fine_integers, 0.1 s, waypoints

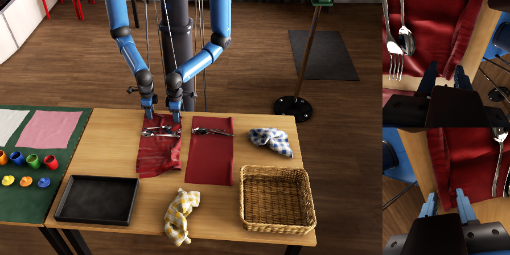R 278 -95 18, 1 0 -100, 100 0 1, 38. L 294 42 19, 0 0 -100, -100 0 0, 35. Base. Camera 1457 268 1156, -69 -9 -72, -10 99 -3
27758,-9451,1844,22195,22202,81,3767,29367,4219,1879,-22165,22263,-30,3515,0,0,0

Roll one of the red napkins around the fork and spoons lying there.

27764,-9456,1485,22226,22229,-24,3767,29369,4229,1346,-22185,22264,-39,3815,-6,-7,-4
